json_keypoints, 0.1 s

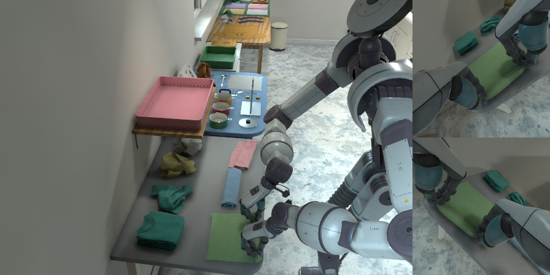R 430 221 778, -10 -1 -100, 96 27 -10, 0, tips 22 44 155, 31 64 155, 6 61 155. L 414 382 776, -9 0 -100, -99 8 9, 0, tips 21 -46 154, 30 -65 156, 5 -63 155. Base. Camera 456 1285 1892, 13 -82 -56, -99 -15 -1
{"right": {"points": [441.2, 223.0, 897.3, 419.9, 218.8, 778.9, 439.1, 224.1, 777.0], "thumb": [21.9, 44.1, 155.0], "index": [30.6, 64.1, 155.4], "middle": [6.0, 61.1, 154.5]}, "left": {"points": [425.0, 381.7, 895.5, 403.8, 382.7, 777.0, 423.7, 381.1, 775.1], "thumb": [21.1, -46.3, 154.4], "index": [29.5, -65.4, 155.6], "middle": [5.3, -63.3, 154.8]}, "base": [0.0, 0.0, 0.000]}

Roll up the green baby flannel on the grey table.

{"right": {"points": [464.3, 224.7, 900.8, 427.3, 219.2, 786.3, 446.5, 224.7, 781.7], "thumb": [22.5, 59.4, 150.8], "index": [29.5, 55.5, 152.4], "middle": [6.1, 58.2, 153.0]}, "left": {"points": [446.8, 384.0, 899.6, 410.1, 383.3, 784.9, 429.5, 381.7, 780.5], "thumb": [22.6, -59.9, 150.5], "index": [29.0, -55.3, 152.0], "middle": [5.7, -59.7, 153.2]}, "base": [-0.1, -0.1, 0.000]}
